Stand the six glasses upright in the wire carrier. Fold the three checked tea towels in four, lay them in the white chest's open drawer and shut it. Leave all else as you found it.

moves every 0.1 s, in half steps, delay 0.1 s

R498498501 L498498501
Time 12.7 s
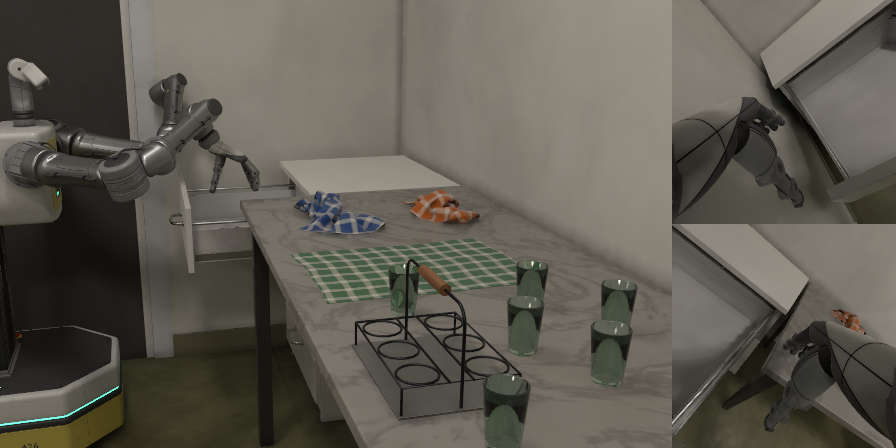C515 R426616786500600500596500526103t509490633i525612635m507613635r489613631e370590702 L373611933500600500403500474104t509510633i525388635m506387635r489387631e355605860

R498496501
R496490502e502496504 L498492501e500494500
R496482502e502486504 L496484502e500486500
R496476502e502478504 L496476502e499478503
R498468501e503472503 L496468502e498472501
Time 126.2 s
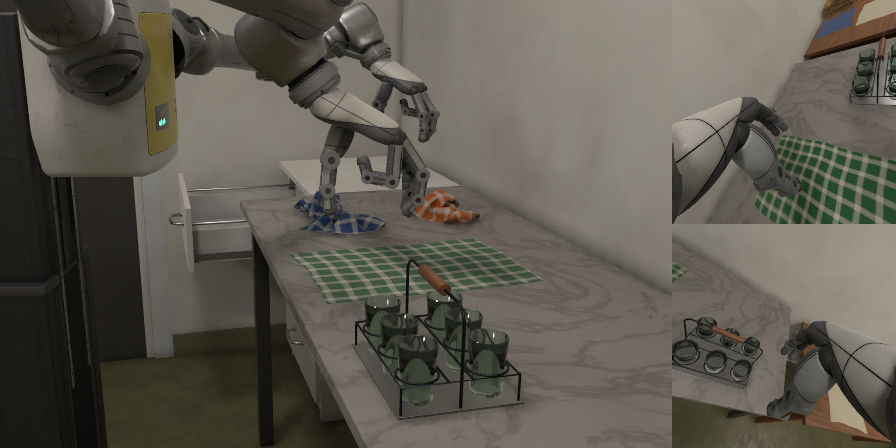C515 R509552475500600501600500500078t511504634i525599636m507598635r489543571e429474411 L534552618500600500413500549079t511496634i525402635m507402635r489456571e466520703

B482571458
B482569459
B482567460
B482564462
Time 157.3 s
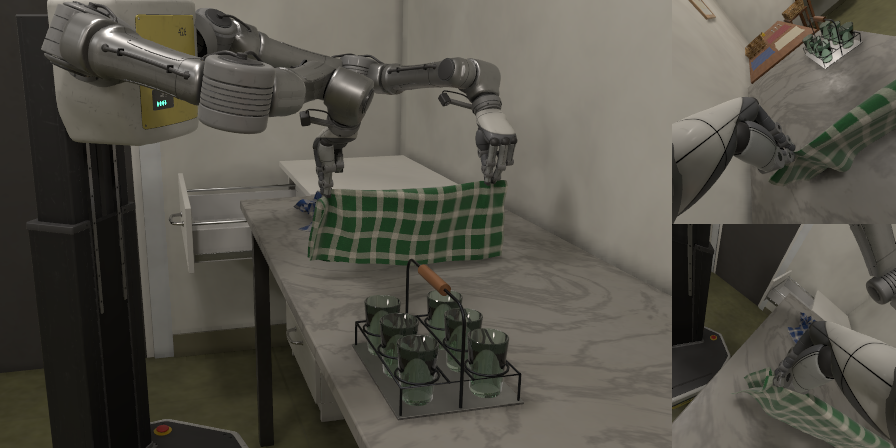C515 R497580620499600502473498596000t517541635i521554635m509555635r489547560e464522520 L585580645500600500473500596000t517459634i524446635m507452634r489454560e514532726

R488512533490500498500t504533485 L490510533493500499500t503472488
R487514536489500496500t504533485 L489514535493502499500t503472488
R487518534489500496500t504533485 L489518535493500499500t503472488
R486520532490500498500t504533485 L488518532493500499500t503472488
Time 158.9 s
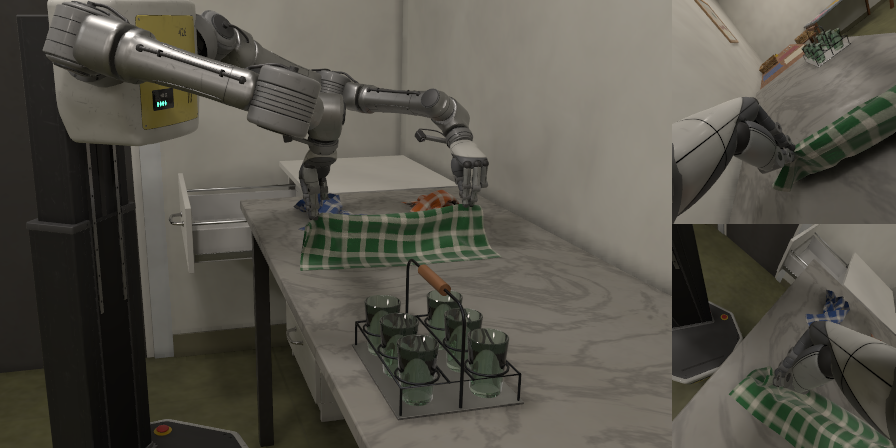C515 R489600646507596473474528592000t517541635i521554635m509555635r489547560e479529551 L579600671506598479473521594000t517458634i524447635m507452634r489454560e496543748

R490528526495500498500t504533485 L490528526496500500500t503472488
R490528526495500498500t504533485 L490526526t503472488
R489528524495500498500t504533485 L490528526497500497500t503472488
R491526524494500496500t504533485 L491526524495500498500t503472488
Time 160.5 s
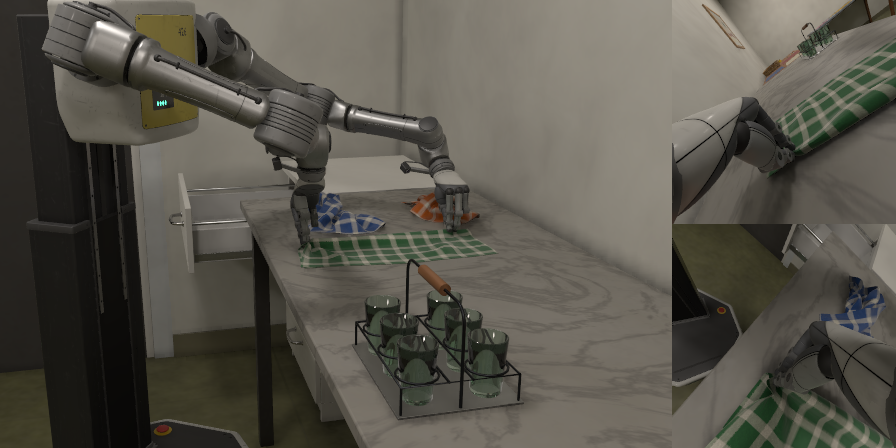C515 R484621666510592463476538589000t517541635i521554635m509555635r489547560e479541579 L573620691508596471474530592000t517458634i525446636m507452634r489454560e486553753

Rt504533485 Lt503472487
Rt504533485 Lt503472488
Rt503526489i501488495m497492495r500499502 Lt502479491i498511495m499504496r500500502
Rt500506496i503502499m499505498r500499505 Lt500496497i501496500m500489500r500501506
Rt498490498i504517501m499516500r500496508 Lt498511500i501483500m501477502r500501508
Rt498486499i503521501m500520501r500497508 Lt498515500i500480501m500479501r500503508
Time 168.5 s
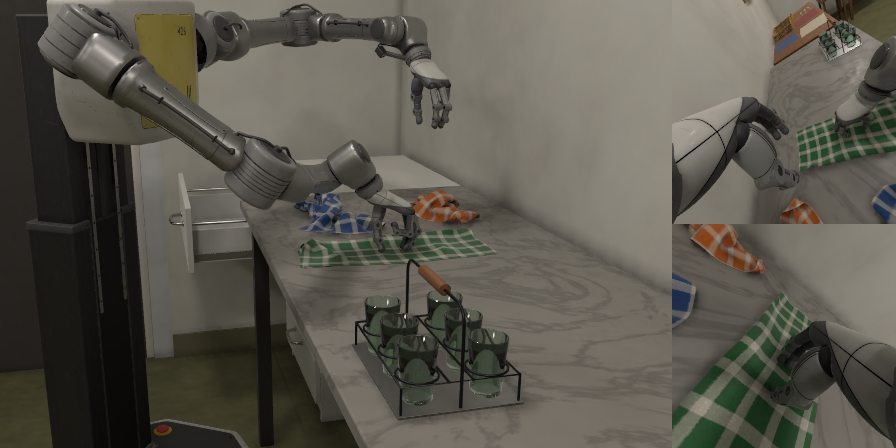C515 R535623661500600500596500527039t514523634i526579635m507578635r489543572e467563576 L557556699500600500448500586060t512487634i526411635m507411635r489456571e476502774

hold
Rt500499501
Rm500501501
R497504499
Rt500502500i500498500m500498500
Rt501506500i500496500m500495500
R497504497i500496500
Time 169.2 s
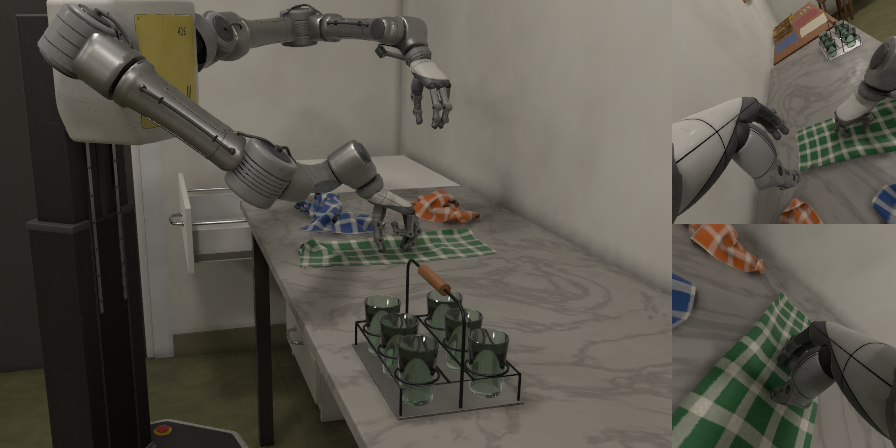C515 R535623661500600500596500527038t514523635i526578635m507578635r489543572e467563576 L557556699500600500448500586060t512487634i526411635m507411635r489456571e476502774

Rt501506499i500496500m500495500
Rt501506499i500496500m500495500
Rt501506500i500496500m500495500
Rt501504500i500496500m500495500
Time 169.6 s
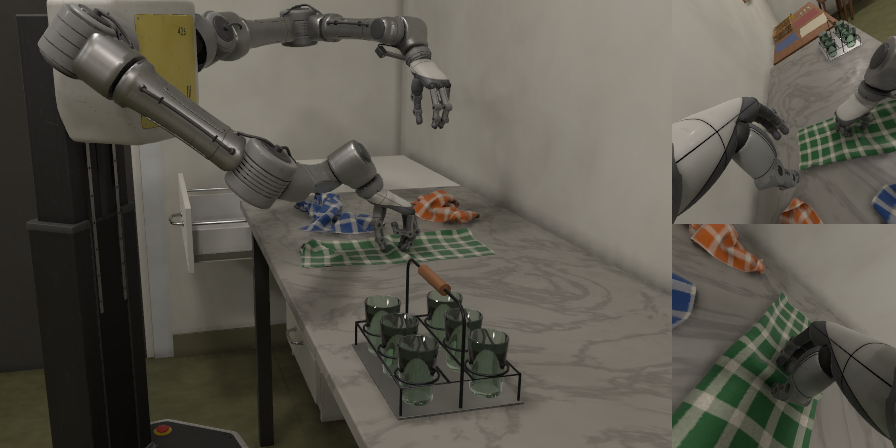C515 R535623661500600500596500527026t515529634i526573635m507571635r489543572e467563576 L558556699500600500448500586060t512487634i526411635m507411635r489456571e476502774

Rt501503500i500496500m500495500
Rt501504500i500496500m500495500
Rt501504500i500496500m500495500
Rt501504500i500496500m500495500
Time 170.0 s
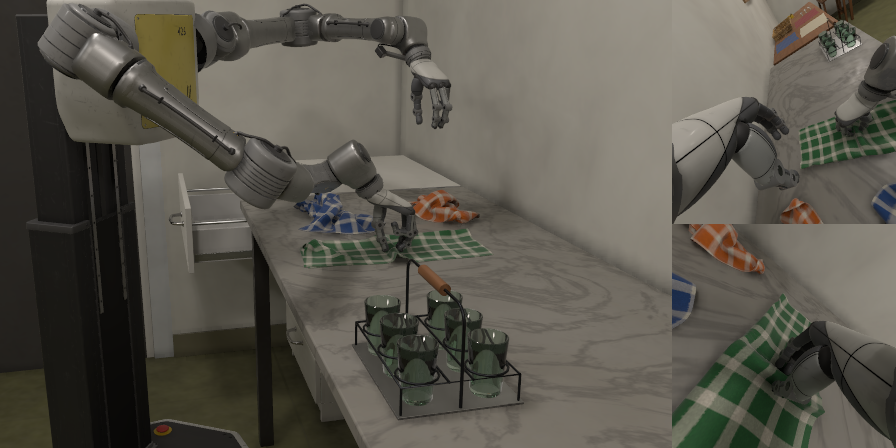C515 R535623661500600500596500527018t516533634i525568635m507566635r489543572e467563576 L557556699500600500448500586060t512487634i526411635m507411635r489456571e476502774

Rt501505500i500496500m500495500
Rt501505500i500496500m500495500
Rt501505500i500496500m500495500
Rt501506500i500496500m500495500
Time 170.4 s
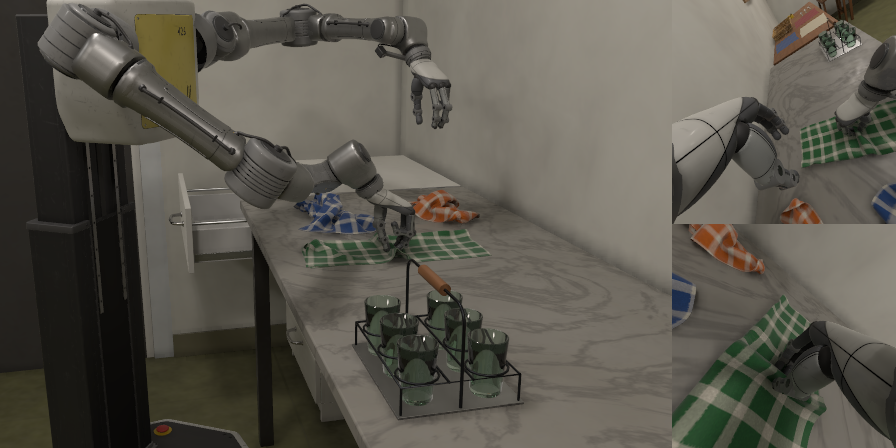C515 R535623661500600500596500527008t516537635i525563635m507560635r489543572e467563576 L557556699500600500448500586060t512487634i526411635m507411635r489456571e476502774

Rt501506500i500496500m500495500
Rt500502499i500495500m500494499
Ri500494500m499493499
R497504497i500493500m499499499
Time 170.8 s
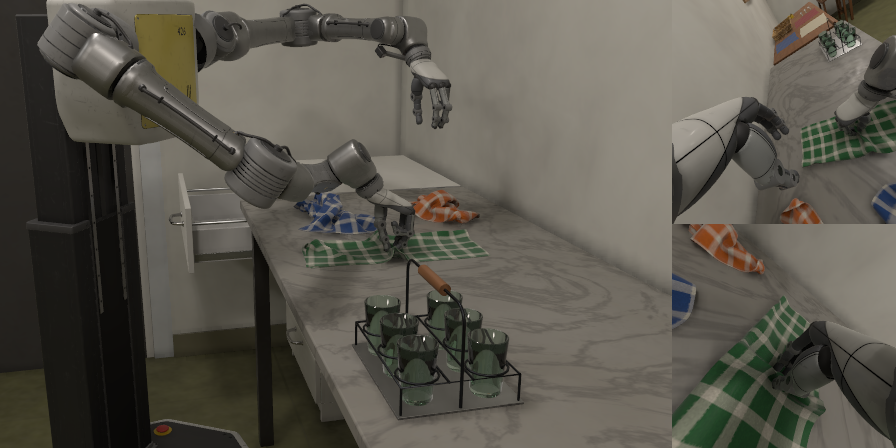C515 R535623661500600500596500527005t516536635i526559636m508556636r489543572e467563576 L557556699500600500448500586060t512487634i526411635m507411635r489456571e476502774

Ri500493499
Rt501507499i499497499m500497499
Rt501511497i498496498m500494498r500500498
Rt502514496i498495497m500492497r500500497
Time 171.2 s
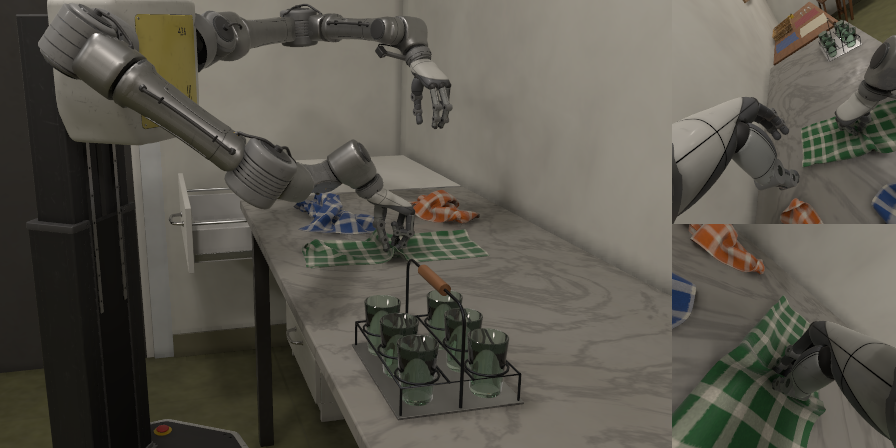C515 R535623661500600500596500527003t516536635i526555636m507555636r489543572e467563576 L558556699500600500448500586060t512487634i526411635m507411635r489456571e476502774

Rt501514496r500500497
R497504499t501513496i499495498r500500497
Rt501513496r500500497
Rt501513496r500500497
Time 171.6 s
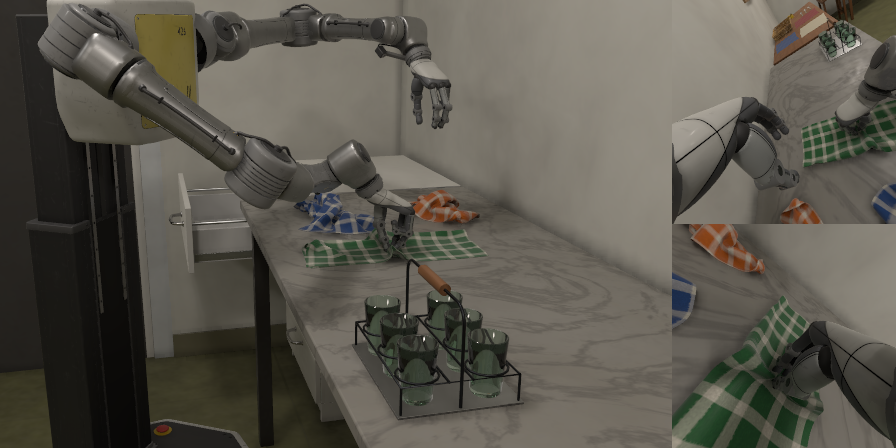C515 R535623661500600500596500527001t516537635i526555635m508554635r489544568e467563576 L557556699500600500448500586060t512487634i526411635m507411635r489456571e476502774

Rt501513496r500500497
Rt501513496r500501497
Rt501513496r500501497
Rt501513496r500501497
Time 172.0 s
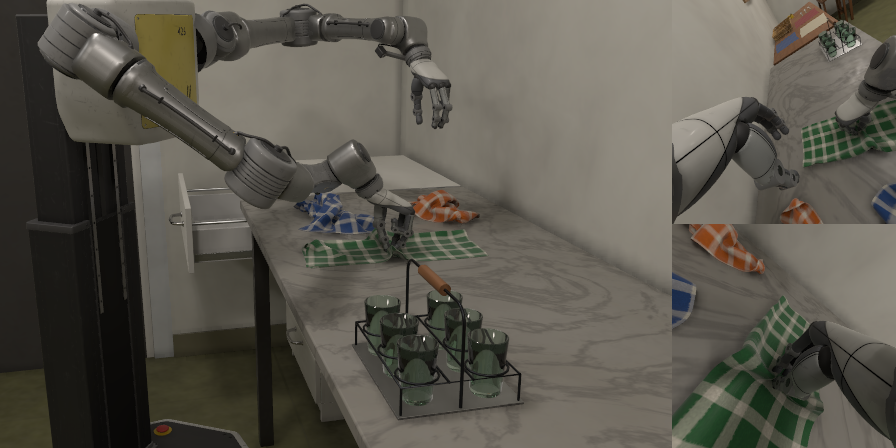C515 R535623661500600500596500527001t516537635i526554635m508554635r489544564e467563576 L557556699500600500448500586060t512487634i526411635m507411635r489456571e476502774

R497502499t502518494i498493497m498492496r500501498
R497494497t503527489i496489495m498488493r500502499
R497482497t504531487i496487494m498486492
R497470497t504530487r500501499
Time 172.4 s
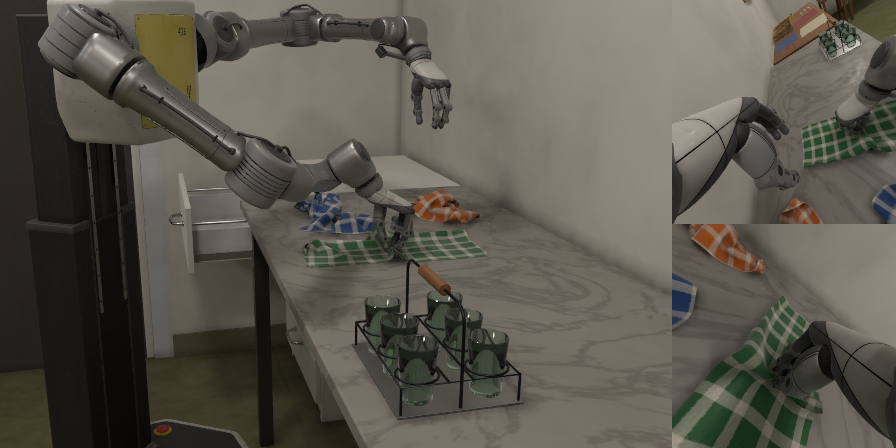C515 R534622660499600500596501527000t516538634i525554635m506553635r489546561e467563575 L558556699500600500448500586060t512487634i526411635m507411635r489456571e476502774

R497462499t503530488
R497462499t503530488
R496462500t503530487
R495462498t503530487
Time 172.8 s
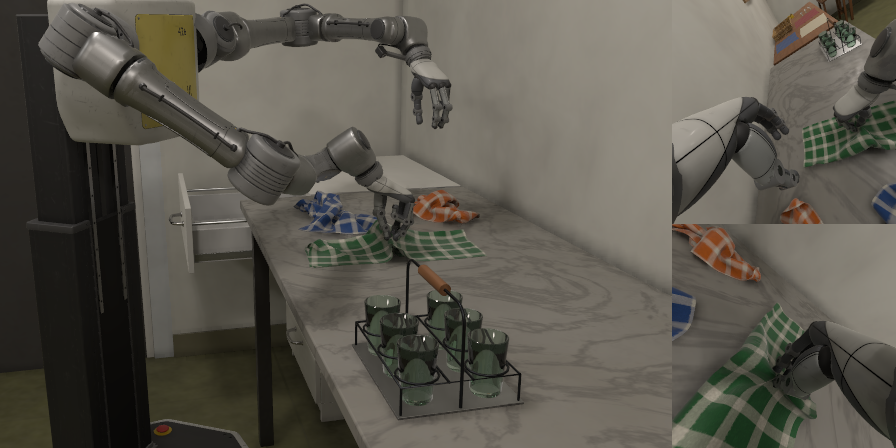C515 R534615660500600500596500527000t517539634i526554635m506554635r489546560e468561574 L558556699500600500448500586060t512487634i526411635m507411635r489456571e476502774

R496460500t503530487
R496462500t503530487e514480496
R497464497t503530487
R497466497t503530487
